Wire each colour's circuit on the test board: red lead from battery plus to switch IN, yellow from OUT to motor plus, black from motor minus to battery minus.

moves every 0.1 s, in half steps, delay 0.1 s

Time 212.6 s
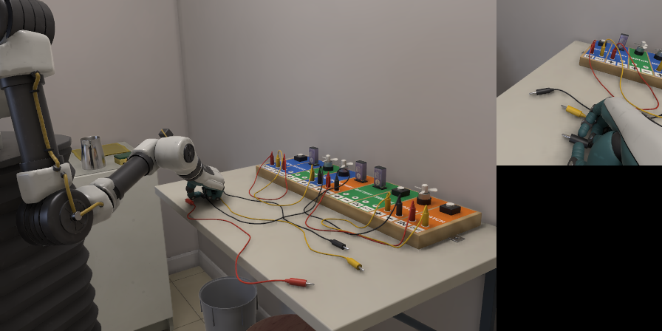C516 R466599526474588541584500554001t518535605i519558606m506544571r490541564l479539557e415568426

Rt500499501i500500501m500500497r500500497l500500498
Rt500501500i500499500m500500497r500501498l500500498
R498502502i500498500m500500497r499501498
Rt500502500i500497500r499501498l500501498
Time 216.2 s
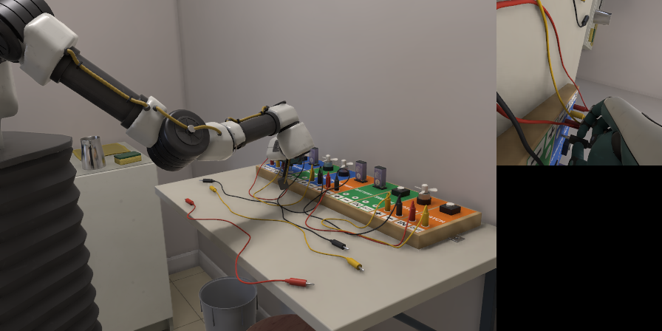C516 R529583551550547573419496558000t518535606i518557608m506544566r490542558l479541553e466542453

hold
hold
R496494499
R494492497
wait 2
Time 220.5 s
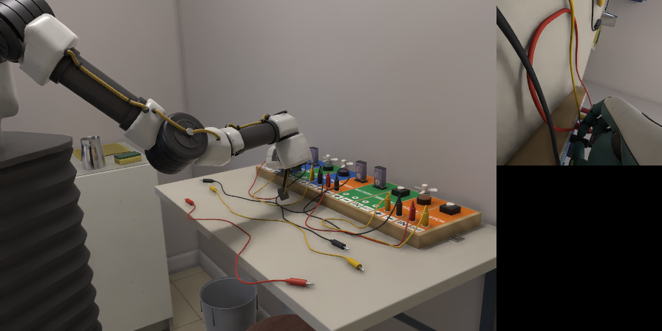C516 R527585548551544573419497558007t517531607i518563607m507544571r490541561l478539556e464544449

R480446476501514518500t500494501r500500502
R477444479500524531500t500498499i500501500r500500502l501500502
R473448481501530539500t500500499r500500502
R460460476502536543500r500500502l501500502
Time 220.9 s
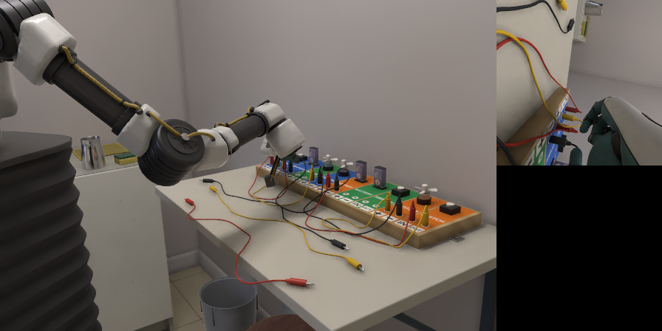C516 R524577544553553566429485569012t517528607i517566607m507544574r490541563l479539558e464545437

R448472472504536545500r500500502
R439486468504536545500l500500502
R435494465502536545500r500499501l500500501
R431500464502536545500r500499501
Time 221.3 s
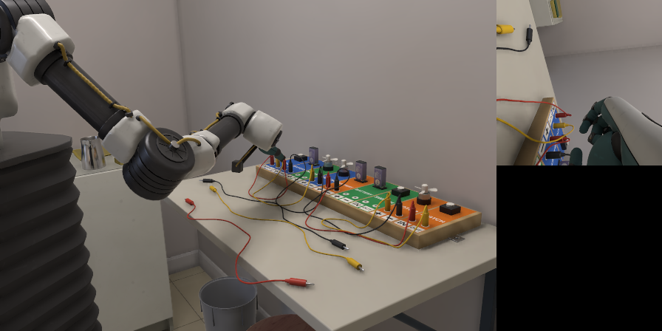C516 R512574536548569553458465584012t517528607i518566607m507544574r490541566l479539560e460547424

R433500465502536545500
R432502462504536545500
R432502462503538547500
R428504460501538549500
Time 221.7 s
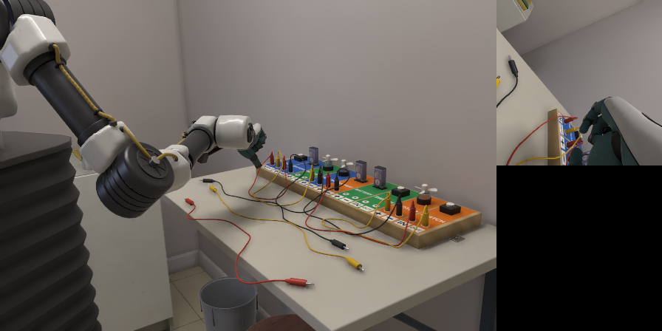C516 R500576530539580545487456589012t517528607i518566607m507544574r490540566l479539560e451550415

R428502460501538549500
R428504460501540549500
R430506460503540549500
R430510460503540549500
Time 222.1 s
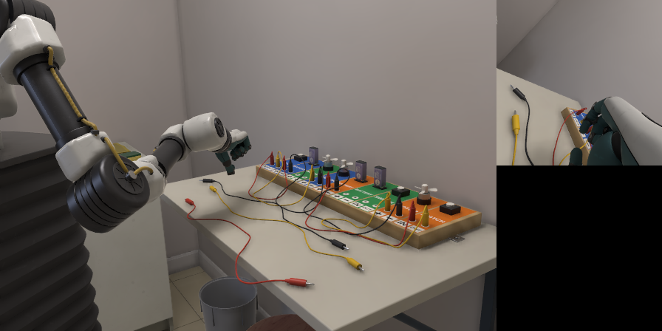C516 R486577521522590538525457587012t517528607i518566607m507544574r490540566l479539560e443553408

R432518461501538549500
R434526463501538549500
R435534465500538551500
R441538468500538551500
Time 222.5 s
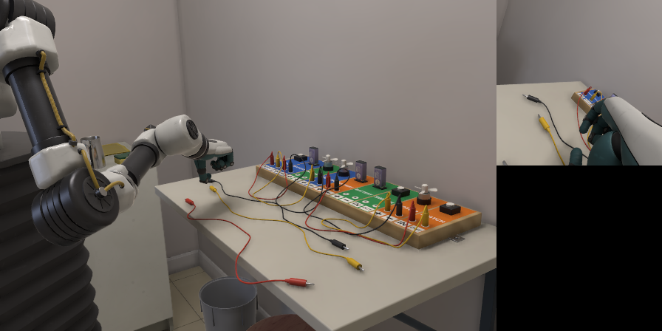C516 R471583513498593537562472574012t517528607i518566607m507544574r490540566l479539560e430556403

R448538472501538549500
R461536480501538547500
R474534487501538549500
R485526493501530539500
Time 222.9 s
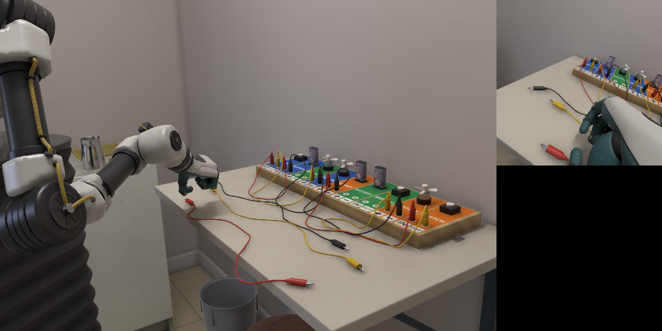C516 R464589509481589540582492557012t517528607i518566607m507544574r490540566l479539560e421559402

R494512499500516522500
hold
R499498504
hold
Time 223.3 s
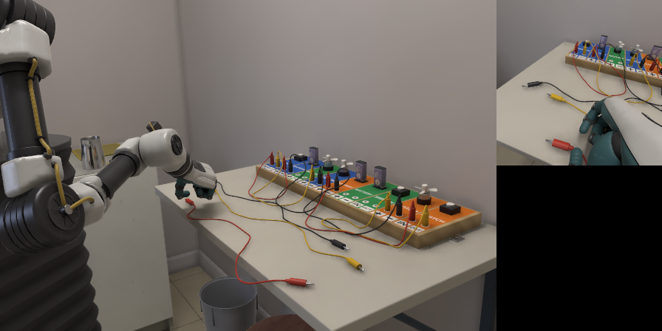C516 R463591508475587542586500551012t517528607i518566607m507544574r490540566l479539560e421559403

hold
hold
R499498504
R501500504
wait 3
